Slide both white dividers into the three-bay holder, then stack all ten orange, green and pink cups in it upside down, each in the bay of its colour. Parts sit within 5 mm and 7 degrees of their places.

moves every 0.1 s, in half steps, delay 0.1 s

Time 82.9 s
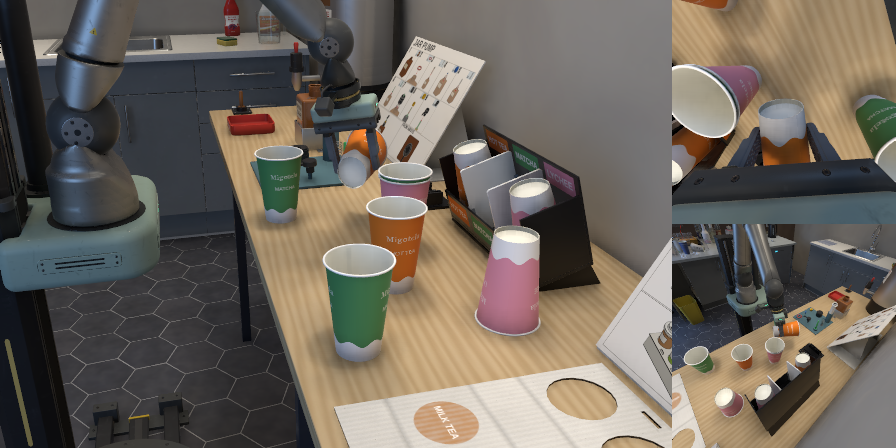C523 R511586538510599506402509518060e429480531

R525432491464472542500
R528442488458472536500
R530452487452470527500
R533456486447468519500
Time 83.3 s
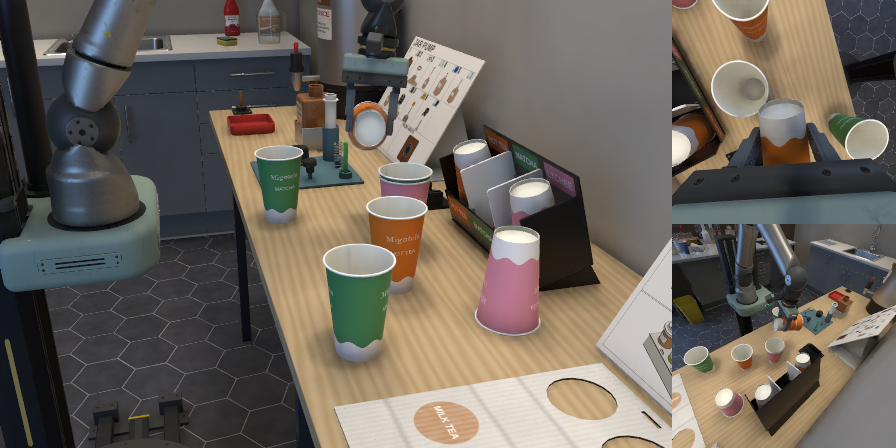C523 R517572536485595474401484498060e441486538

R536458487444468509500
R538458489445468500500
R539460490447466493500
R542460492449466486500
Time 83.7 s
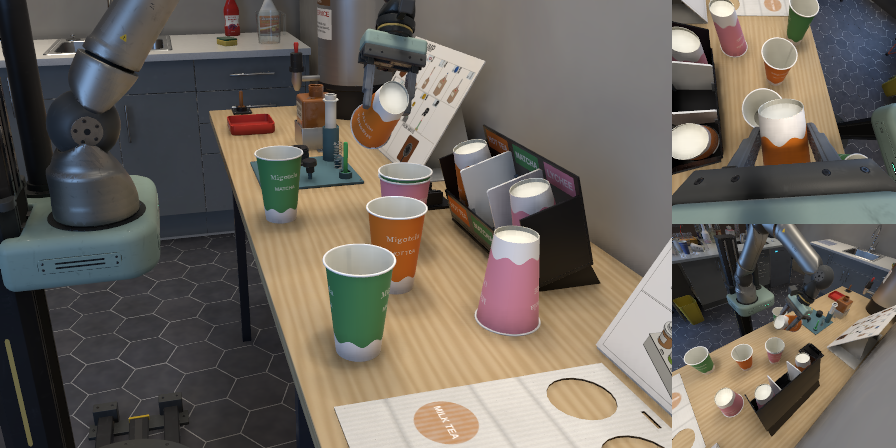C523 R524563534493579440404479484060e445491548

R542464494452464477500
R542468494454462472500
R541472496459462468500
R542476500464462464500
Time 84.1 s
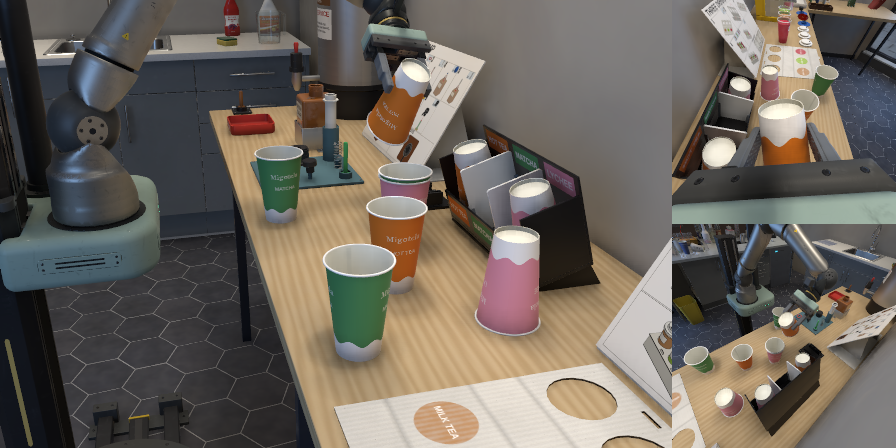C523 R533555532524551418407487465060e439490554

R541484502469460460500
R540494505475458458500
R538504506480456456500
R535512509484456455500
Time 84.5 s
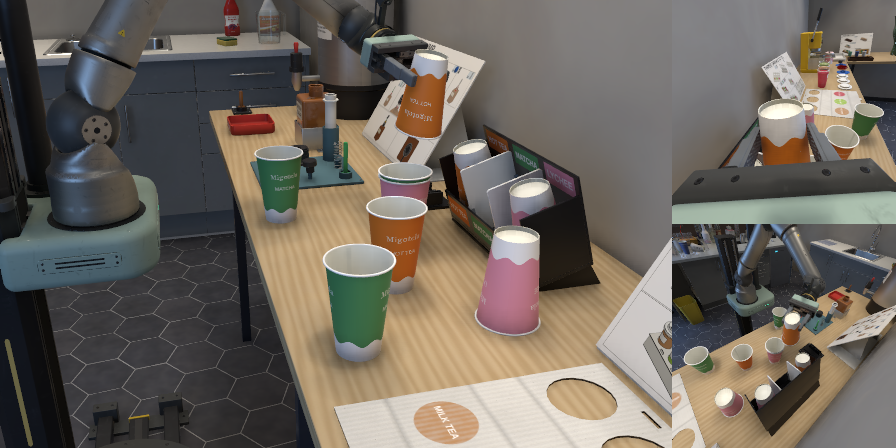C523 R542552532560520422420504440060e436489557

R533520510489456457500
R536526511492458460500
R538524512496470472500
R538518512499484485500
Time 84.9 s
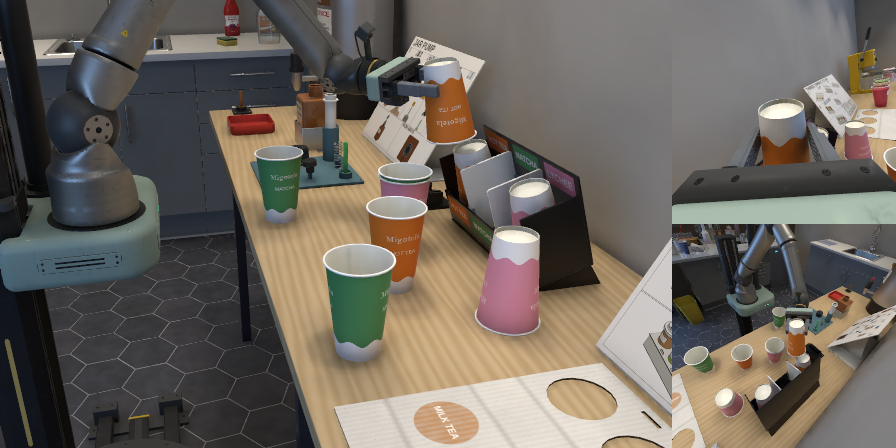C523 R551556535584490446449521417060e442495563

R524508507
hold
hold
hold
